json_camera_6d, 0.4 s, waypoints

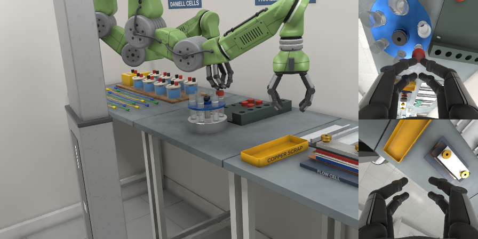R 302 -39 1101, 7 95 29, 97 0 -25, 42, tips 19 -28 146, 18 29 146, -18 29 147, -18 -29 147. L 167 -131 1568, 25 96 10, 73 -25 64, 4, tips 18 11 146, 18 -10 145, -18 -9 145, -18 8 145. Base. Camera 508, -8 -95 -29
{"right": {"position": [0.302, -0.039, 1.101], "rotation": [0.238, -0.297, 0.925, 0.968, -0.001, -0.249], "gripper": 0.042, "thumb": [0.019, -0.028, 0.146], "index": [0.018, 0.029, 0.146], "middle": [-0.018, 0.029, 0.147], "ring": [-0.018, -0.029, 0.147]}, "left": {"position": [0.167, -0.131, 1.568], "rotation": [-0.638, 0.086, 0.766, 0.729, -0.253, 0.636], "gripper": 0.004, "thumb": [0.018, 0.011, 0.146], "index": [0.018, -0.010, 0.145], "middle": [-0.018, -0.009, 0.145], "ring": [-0.018, 0.008, 0.145]}, "base": [0.000, 0.000, 0.000]}

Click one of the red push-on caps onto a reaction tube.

{"right": {"position": [0.302, -0.039, 1.101], "rotation": [0.238, -0.297, 0.925, 0.968, -0.001, -0.249], "gripper": 0.042, "thumb": [0.019, -0.028, 0.146], "index": [0.018, 0.030, 0.147], "middle": [-0.018, 0.030, 0.147], "ring": [-0.018, -0.029, 0.147]}, "left": {"position": [0.168, -0.116, 1.573], "rotation": [-0.637, 0.086, 0.766, 0.729, -0.253, 0.636], "gripper": 0.005, "thumb": [0.018, 0.010, 0.146], "index": [0.018, -0.010, 0.147], "middle": [-0.018, -0.010, 0.147], "ring": [-0.018, 0.010, 0.147]}, "base": [0.000, 0.000, 0.000]}
